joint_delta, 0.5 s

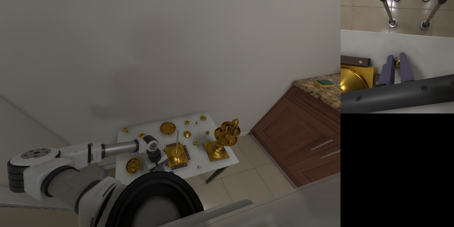R joints -63 90 129 133 91 62 99, 438 -18 24, -40 -13 -91, -30 95 -1, 11. Torso joints 670. Base. Head -14 48. Camera 246 -19 740, 65 -16 -74, -25 -97 0

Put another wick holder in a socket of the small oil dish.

R323580446520397476494489 B500500500
